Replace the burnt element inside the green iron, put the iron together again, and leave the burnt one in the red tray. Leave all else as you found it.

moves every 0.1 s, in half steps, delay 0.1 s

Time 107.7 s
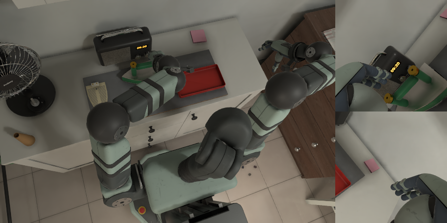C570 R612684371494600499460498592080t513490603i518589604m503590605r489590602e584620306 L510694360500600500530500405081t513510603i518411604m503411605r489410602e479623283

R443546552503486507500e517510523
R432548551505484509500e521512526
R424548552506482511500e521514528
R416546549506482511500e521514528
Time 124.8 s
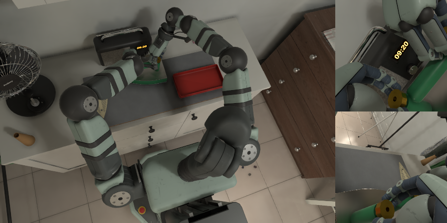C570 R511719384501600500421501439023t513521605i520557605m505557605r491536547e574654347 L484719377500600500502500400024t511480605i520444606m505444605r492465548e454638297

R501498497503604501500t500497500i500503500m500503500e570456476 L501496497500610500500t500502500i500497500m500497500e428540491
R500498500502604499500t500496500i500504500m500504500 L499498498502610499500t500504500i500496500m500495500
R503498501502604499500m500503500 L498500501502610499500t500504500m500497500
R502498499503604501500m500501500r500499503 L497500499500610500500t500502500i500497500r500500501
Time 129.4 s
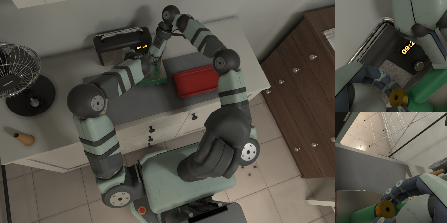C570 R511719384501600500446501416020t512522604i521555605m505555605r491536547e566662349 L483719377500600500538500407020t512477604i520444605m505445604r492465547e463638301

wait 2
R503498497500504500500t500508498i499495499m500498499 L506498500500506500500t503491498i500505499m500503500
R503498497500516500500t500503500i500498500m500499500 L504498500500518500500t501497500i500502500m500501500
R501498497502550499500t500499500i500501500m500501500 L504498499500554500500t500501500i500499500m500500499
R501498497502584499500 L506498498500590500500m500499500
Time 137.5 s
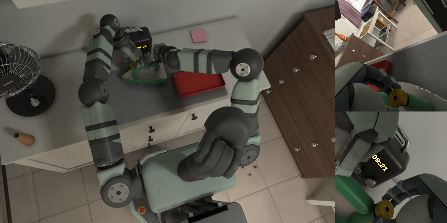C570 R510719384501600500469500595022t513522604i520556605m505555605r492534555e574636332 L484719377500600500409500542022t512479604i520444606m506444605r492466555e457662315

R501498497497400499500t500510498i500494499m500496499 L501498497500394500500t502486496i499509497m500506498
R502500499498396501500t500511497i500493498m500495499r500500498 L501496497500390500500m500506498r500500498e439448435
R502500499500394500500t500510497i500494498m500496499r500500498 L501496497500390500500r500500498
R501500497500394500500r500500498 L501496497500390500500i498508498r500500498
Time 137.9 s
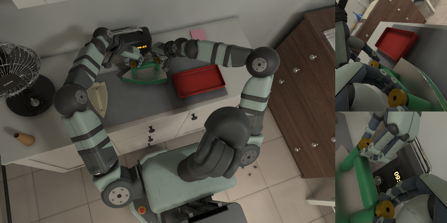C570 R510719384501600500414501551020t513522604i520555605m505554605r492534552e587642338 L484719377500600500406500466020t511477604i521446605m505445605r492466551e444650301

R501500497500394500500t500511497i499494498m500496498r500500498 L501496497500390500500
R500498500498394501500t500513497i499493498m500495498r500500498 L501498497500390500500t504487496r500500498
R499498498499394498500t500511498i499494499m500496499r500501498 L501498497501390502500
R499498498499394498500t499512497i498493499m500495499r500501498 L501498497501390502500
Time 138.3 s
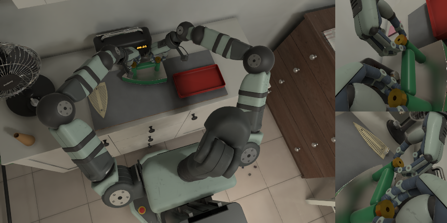C570 R510719384500600500403501476020t514523604i521555605m505554604r492534549e581650344 L483719377500600499459500409020t511477604i520445606m505445605r492466549e446642296

R499498498499394498500t499513496i498492498 L501500497500388500500t504487497r500499499e584478530
R499498498499402498500r500501499 L501500497500396500500
R499498498500438500500m500494498r500501499 L501498497500434500500
R499498496500478500500t499511497
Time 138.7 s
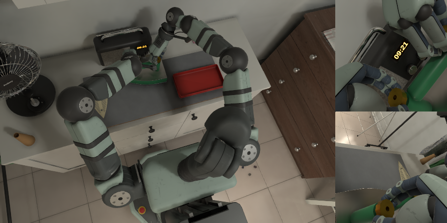C570 R510719385501600501444501417019t514523604i520556606m505555605r492536548e566661348 L483719377500600500533500406020t513477604i520445606m505445605r492465548e462638300

R499498496 L501498497500496500500i498510497r500499499
hold
Rt498507498i499493498m500496498
Rt498506499i499495499m500497499 Lt501490498i499507498m500504499
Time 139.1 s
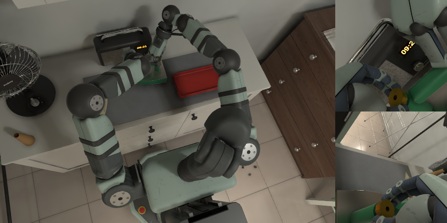C570 R510719384501600501447501415020t514523604i520556606m505555605r492536547e566662348 L483719377500600501537500407020t513477604i520445606m505445605r492464547e462638301

R499498498500506500500t499502500i500498500m500499500 L501500497500506500500t500497499i500503499m500501499
R501498497500516500500t501500500i500501500m500500501 L501500497500518500500t500501500i500499500m500499500
R501500497500550500500t500500499m500501500 L501498497500552500500
R501500497502584499500t500499500i500501500 L502498499500588500500t500501500i500499500m500499500
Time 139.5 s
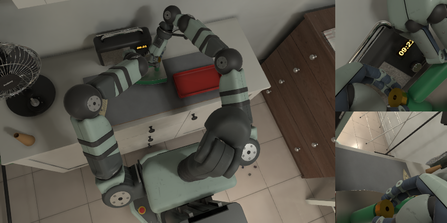C570 R510719385501600500433501425023t514522604i520558606m505556606r492536547e570658348 L483719377500600500520500402023t513479604i520443606m505444605r492464547e457638299

R501498497503600501500t500499500i500501500m500501500 L501498497500606500500i500499500m500499500
R500498496503600501500t501497500i500503500m500503500e571456478 L501498497502610499500t500502500i500497500m500497500
R501498497501602502500i500504500m500504500 L499498498502612499500t500503500i500496500m500496500
R502498499503600501500t500497500 L500498500502610499500
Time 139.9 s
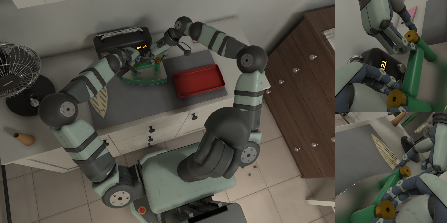C570 R510719384501600500401501490028t514519604i520560606m505559606r492536547e585647343 L484719377500600499445500417028t513481604i520440606m505441605r492464547e443644296

R502498499503602501500t499499500r500499503 L500498500503610501500i500498500r500501503
R501498497503602501500r500499504 L501500497503612501500r500501504
R499498498503602501500t499500500i499500499r500499504 L501500497500612500500r500500505
R500498500503602501500r500499505 L499500498500610500500r500501505
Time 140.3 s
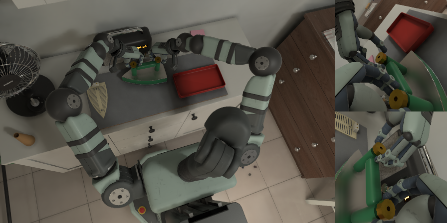C570 R511719384501600500420501560031t513518604i520562606m505561606r492535551e585640336 L484719377500600500401500483031t513482604i520439606m505439605r492465551e448652306

R499498498503602501500i500499500r500499504e426478479 L499500498500610500500r500501504
R499496498503596501500r500499503 L500500496500602500500r500501503
R499496498501560502500r500500502 L500498494500564500500
R499498498501524502500r500500501 L500498494498524501500
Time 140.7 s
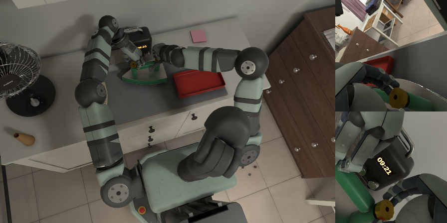C570 R510719384501600501470500596030t513518604i520561606m505561606r492534555e571636332 L484719377501600501413500549031t513482604i520439606m505439605r492466555e460665318

R501498497500504500500
hold
R501500497
Rt500501500i500497500m500498500 Lt500499500i500503499m501501500
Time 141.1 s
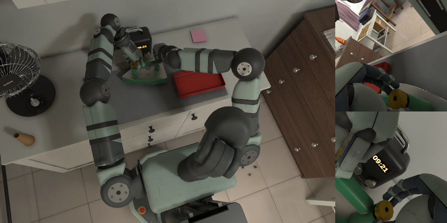C570 R511719384501600501472500596030t513518604i520561606m505561606r492534555e571636332 L484719377500600500414500550031t513482604i520439606m505439605r492466555e461666318

Rt500504500i500494500m500494500 Lt500495500i500506499m501504500
Ri500494500 L501498497i500506500
R501498497500498500500t500504500i500495499m500495499 L501498497502498499500m500504500
Rt500499500i500498499m500499499 Lt500501500i500499500m500504500
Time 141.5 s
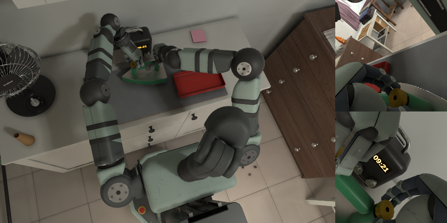C570 R511719384501600500472500596023t513520604i520556606m505556606r492534555e571636332 L484719377500600500413500550023t513479605i520443606m506443605r492466555e460666318

R501498497500496500500t500505499i499496499m500497499 L500498496500496500500t500498499i499502499m499500500
R501498497500486500500t501510497i499493498m500495498r500500498 L500500496501486502500t500492498i499505499m500502499r500500499
R501498497500454500500t501514497i498491498m500493498 L501498497501450502500t501487497i499507498m500504498r500500497
R501498497498420501500r500500497 L501498497500412500500t500493499i500504499m500502499
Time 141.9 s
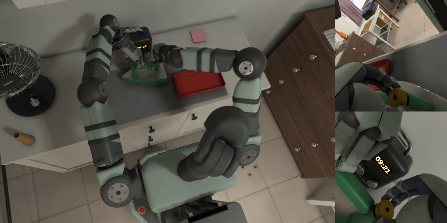C570 R510719384501600500457500590020t513522604i520555605m505554605r492534554e575636333 L484719377500600500406500535021t512478604i520444605m506444605r492466554e457662315

R501498497497402499500t500513497m500494498 L500496496499392498500t501492498i499505499m500503499
R501500497499396498500r500500498 L500496496500390500500r500500498e437450436
R501500497500396500500r500500498 L501496497500390500500t503490498r500500498
R501500497498396501500r500500498 L501496497500390500500t504489498i499505499m499504499r500500498
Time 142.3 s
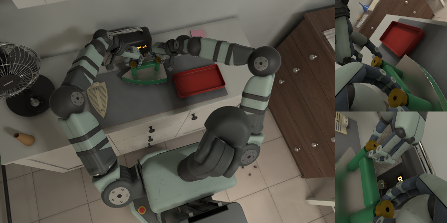C570 R510719384501600500408501539020t513522604i520555606m505554605r492534551e587642338 L483719377500600499410500457021t511478604i520444605m506444605r492466551e444650302

R501500497498396501500 L503496497500390500500t504488497i499507498m499505498r500500498
R501498497500398500500r500500498 L503498497500390500500t504487497r500500498
R501498497500398500500 L504498499500390500500t504486496i499509498m500507498r500500498
R501498497499398498500 L504498499501390502500r500499498
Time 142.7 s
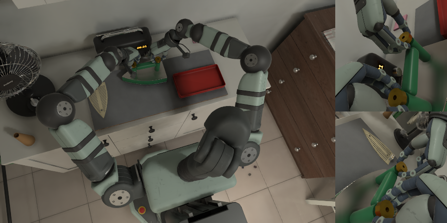C570 R510718384500600501406501465020t514522604i520555606m505554605r492534549e581650344 L483719377501600499469499405020t512477604i520444605m505444605r492466549e445642296

R501498497499396498500t499512497r500501498 L504500499501388502500
R500498496499404498500 L504500499500396500500
R500498496499440498500 L504498499500436500500
L502498499500474500500r499499499
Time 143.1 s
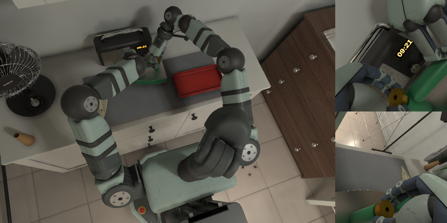C570 R510719384501600501445501416020t514522604i520555606m505554605r492535547e566661348 L483718377500600500535500406020t513477604i520444606m505445605r492465548e462638300

R500498496500496500500t498512497r500501500 Le504508509
R501498497 Lt502490498i499506498m500503499
Lr500499500
hold
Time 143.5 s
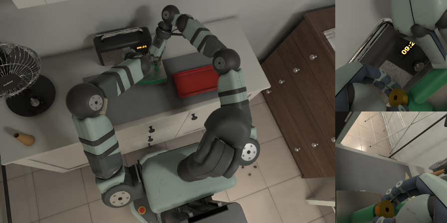C570 R510719384501600501447501415020t513522604i520555606m505554605r492536547e566661348 L483718377500600500538500407021t513478605i520444605m505445605r491464547e462638301

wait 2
R501498497500506500500t499506499i500496499m500497499 L501500497500506500500t501495499i500503499m500502499
R501498497500518500500t500501500i500499500m500499500 L501500497500518500500t501500500i500500501m500501500
R501498497500552500500t500499500i500501500m500501500 L501498497500554500500t500501500i500499500m500499500
R501500497503586501500 L504498499500590500500
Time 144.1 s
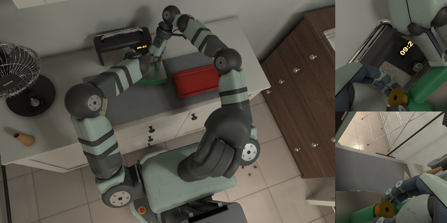C570 R510719384501600500439501421022t513521605i520556606m505555605r492536547e570658348 L483719377500600500528500404022t513479605i520443606m505445605r491464547e457639299

R501500497503604501500t500499500i499501500m500501500e580446480 L501498497502606499500t499501500i500499499m500499500
R501498497501608502500i500501500m500501500 L499498498503610501500t499501500i500498500m500499500
R502498499503606501500t501496500i500505500m500504500 L499498498503610501500t499504500i500496500m500496500
R502500499503606501500t501495500 L502498499500610500500t500504500m500496500
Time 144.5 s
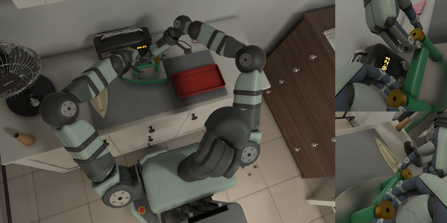C570 R510718384501600500401501485025t512519605i520557606m505557606r492536547e586647342 L484719377500600500453500412025t513480605i520442605m505443605r491464547e443644296

R502500499503606501500t501497500m500503500 L500498500500610500500r500501501
R502498499503606501500t500500499m500502500r500499504 L499500498502612499500t500501500r500501504
R499496498503608501500t499501500r500498505 L500500496502610499500r500501504
R499496498503608501500t499501500r500498506 L500500496500610500500t500499500r500501505
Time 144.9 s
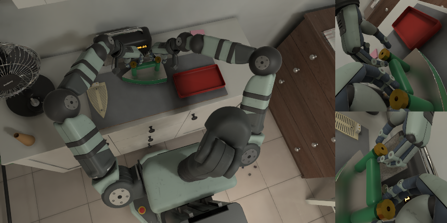C570 R511719384501600500419501559032t513517604i520561606m505560605r492535549e584639336 L484719377500600500404500473032t512483605i520439605m505439605r491465549e447652306

R499496498503606501500r500499504e412484478 L501500497500610500500r500501504
R499498498503600501500r500500503 L501500497500602500500r500501504
R499498498501564502500r500500502 L500500496500564500500
R499498498501526502500
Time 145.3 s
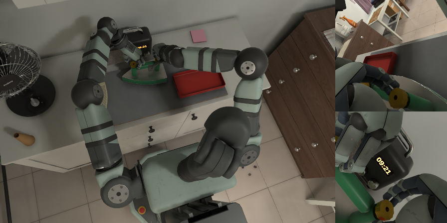C570 R510719384501600501478500598031t513517605i520561606m505561605r492534554e568636331 L484719378501600500411500546031t513483605i520439605m505439605r491466554e460666318

L500496494500504500500
hold
hold
Rt500502500i500497500m501498500 Lt500497500i500502500m500502500
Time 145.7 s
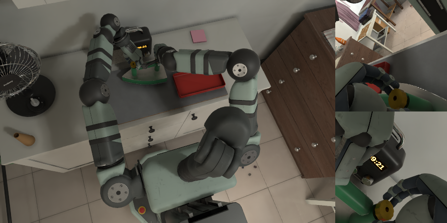C570 R511718384500600501484499599031t513517605i520561606m505561605r492534555e567636331 L484719377501600500414500551031t513482605i520439605m505439605r491466555e460666318

R499500498500498500500t500505500i500494500m501495500 L501498497500498500500t500494500i500505500m500505500
R501498497t500505500i500493500m500495500 L501498497
R501498497500498500500t500505500i500494500m500494500 L501498497501496502500t500495500i500505500m500505500
R501498497500496500500t500502499i500498499m500499499 L500498496501494502500t500497499i500501500m500501500
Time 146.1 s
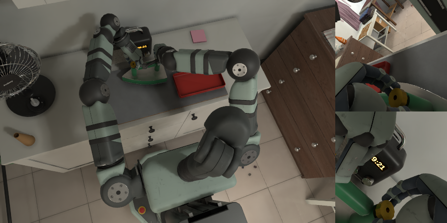C570 R510719384500600501483500598023t513520605i520556606m505557606r492534555e568636331 L484719377501600500413500550023t513479605i520443605m505443605r491466555e460666318

R501498497500486500500t500507498i499496498m500497498r500500499 L500498496500488500500t501492498i499503499m500502499r500500499
R501500497499450498500t501513497i499494498m500495498r500500497 L501498497500454500500t501487496i499506498m500505498r500500497
R501500497499414498500t501514496i499492498m500494498 L501498497500420500500t501486496i499507498m500506497
R501498497498396501500t501514496 L502496495500402500500t502486496i499508498m500506498
